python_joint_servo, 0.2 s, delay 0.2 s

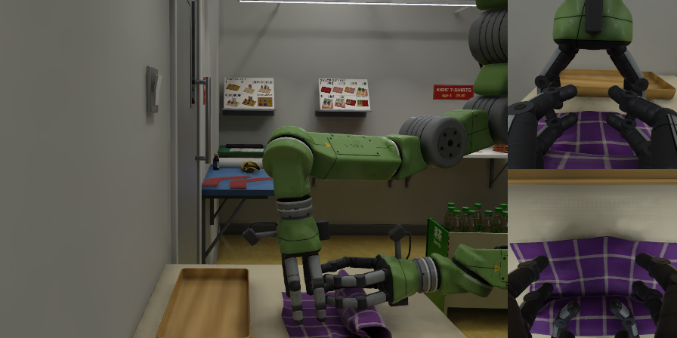R joints -25 7 58 29 139 125 -110, 497 12 38, -12 0 -99, 4 -100 0, 98, tips 18 -57 147, 18 57 147, -18 57 147, -18 -57 147. L joints -57 -31 30 77 69 70 -7, 457 9 68, 100 4 -9, 4 -100 0, 34, tips 18 25 146, 18 -25 146, -18 -25 146, -18 25 147. Torso joints 725. Base. Camera 592 873 372, -1 -99 -12, -100 1 1
right.servo_j([-0.438, 0.120, 1.005, 0.511, 2.431, 2.177, -1.924])
right.gripper.move(0.098)
right.move_thumb(0.018, -0.057, 0.147)
right.move_index(0.018, 0.057, 0.147)
right.move_middle(-0.018, 0.057, 0.147)
right.move_ring(-0.018, -0.057, 0.147)
left.servo_j([-1.002, -0.537, 0.519, 1.352, 1.202, 1.215, -0.114])
left.gripper.move(0.034)
left.move_thumb(0.018, 0.025, 0.146)
left.move_index(0.018, -0.025, 0.146)
left.move_middle(-0.018, -0.025, 0.146)
left.move_ring(-0.018, 0.025, 0.147)
torso.move(0.725)
base.move(0.000, 0.000, 0.000)

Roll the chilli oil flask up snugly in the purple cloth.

right.servo_j([-0.437, 0.127, 1.000, 0.507, 2.431, 2.176, -1.925])
left.servo_j([-0.999, -0.530, 0.510, 1.343, 1.187, 1.215, -0.098])
left.move_index(0.018, -0.026, 0.146)
left.move_middle(-0.018, -0.025, 0.147)
